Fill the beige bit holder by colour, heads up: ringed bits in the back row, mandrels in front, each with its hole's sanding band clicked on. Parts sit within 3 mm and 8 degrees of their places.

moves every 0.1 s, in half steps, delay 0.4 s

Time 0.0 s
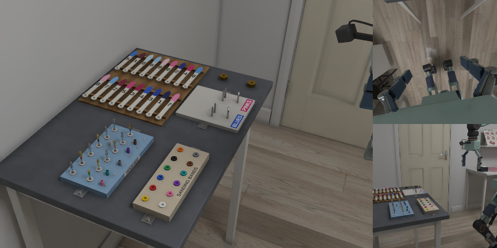C539 R585615393500600499527501596138e664524364

hold
B503500500
B511501500
B523501500
B534502500
B543502500
B552502500
B558503500
B563503500
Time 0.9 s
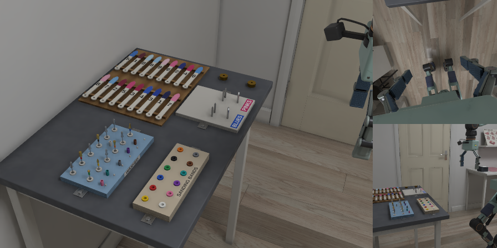C539 R578615394500600499527501596138e660524365

B565503500
B565503500
B563503500
B559503500
B554503500
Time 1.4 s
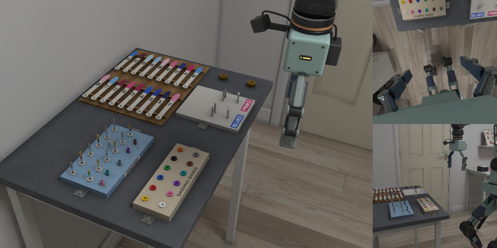C539 R548615401500600499527501596138e631524371

B547503500
B537502500
B527501500
B516501500
B507500500
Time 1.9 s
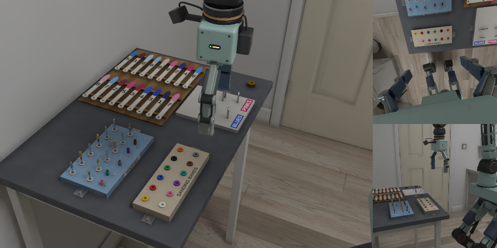C539 R516616409500600499527501596138e598524379

hold
hold
hold
hold
R497502501
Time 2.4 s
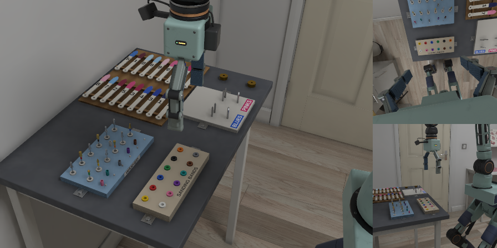C539 R506615411501600499527501596138e585524382

R487510507500504500500
R474520516500508500500
R455534526500508500500
R440544534500508500500
R433550538500508500500
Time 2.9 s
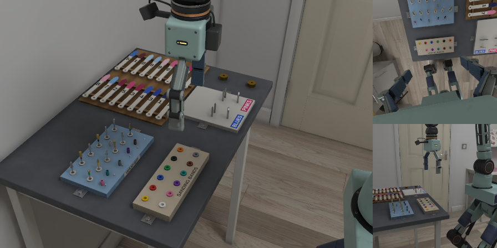C539 R505616411500600499528501596138e585524382

R435550538501508503500
R439546536501508503500
R444542534502508501500
R459532524502508501500
R474520516501508503500
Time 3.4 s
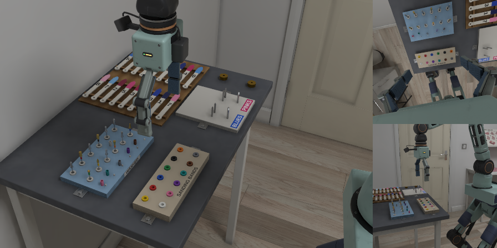C539 R491626419501600499535501594138e570529388

R489506508501506503500
hold
R498500499
hold
R500500500500500500460
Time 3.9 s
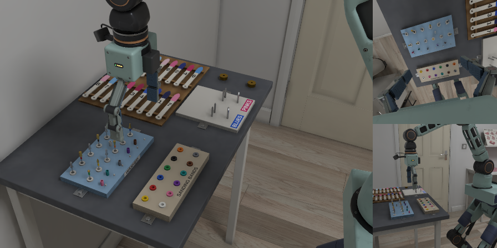C539 R480635426501600499542500591138e555536394

R495504504500500500460
R486508509500500500460
R473514518500500500460
R462520525500500500460
R458526530500500500460
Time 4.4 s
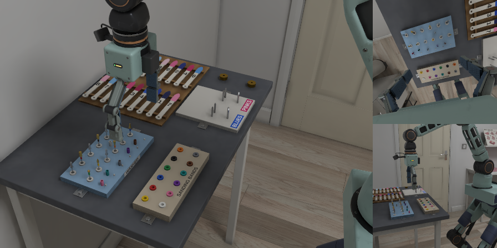C539 R479635426500600500543500590133e555536394

R455528531500500500460
R458530528501500503460
R465534525501500503460
R479536514502500501471
R494536503
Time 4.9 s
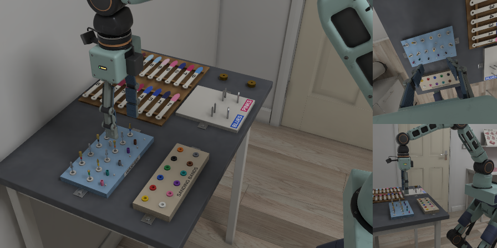C539 R470640433501600499543500590064e547543398

R500528500
R500516500
R500506500
R501502498
hold
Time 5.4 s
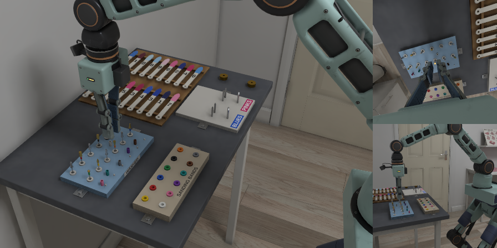C539 R464650437501600500543500590014e539551402

hold
R500514500
R500526500
R500530500
R500524500
R500514500
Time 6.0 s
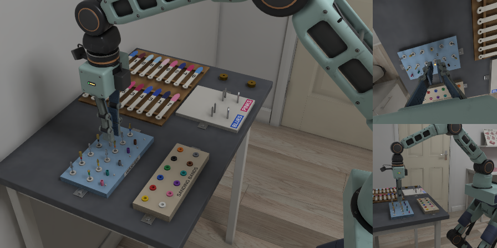C539 R464651437500600500543500590014e539551402

R500506500
R500502500
hold
R500500500500500500486
hold
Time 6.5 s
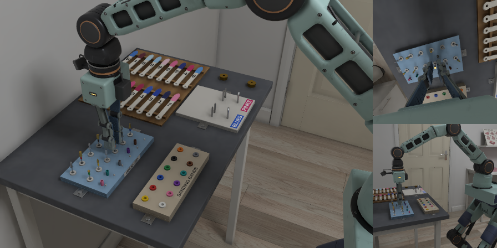C539 R464658437500600500543500590014e537553403

hold
hold
hold
hold
R500480500
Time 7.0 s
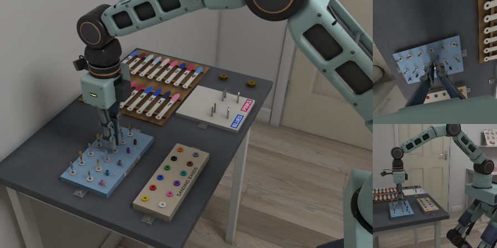C539 R464658437500600500543500590005e537553403

R504458500
R527442500
R553440503
R577458504
R591484502
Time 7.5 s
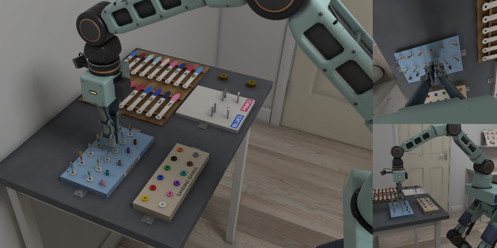C539 R464655437500600500543500590004e538553402

R598500501
R598502501
R589514501
R578530502
R548536502
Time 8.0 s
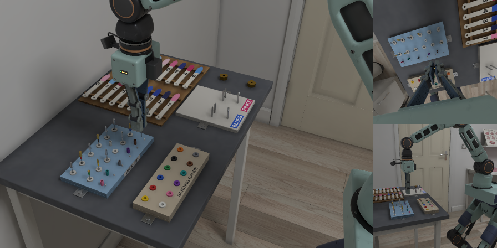C539 R483645437499600500543500590004e551540399

R519530503
R503518499
hold
R500500500
hold
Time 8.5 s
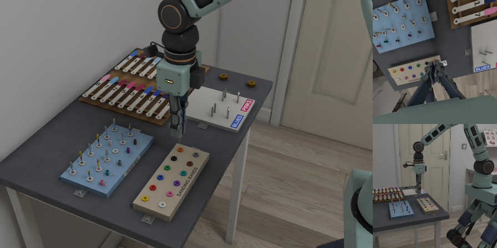C539 R502651438500600500543500590004e564533397

hold
hold
R500504500
R500510500
R500516500
R498518499
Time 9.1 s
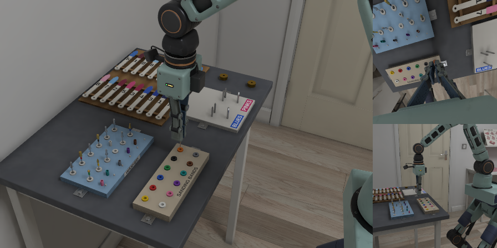C539 R502652438500600500543500590004e563533398

R498520499
R500518500
R500510500
hold
hold
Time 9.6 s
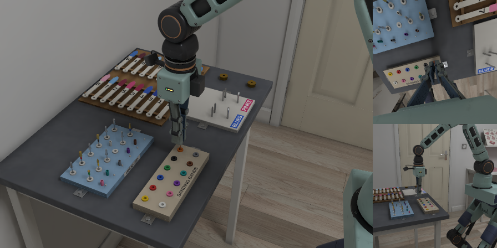C539 R502655438500600500543500590004e561534398

R500500500500500500510
R500500500500500500508
hold
hold
hold
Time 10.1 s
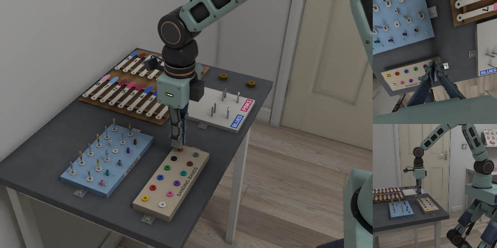C539 R502658438500600500543500590004e560535399

hold
R500478500
R493456501
R460456504
R420470506
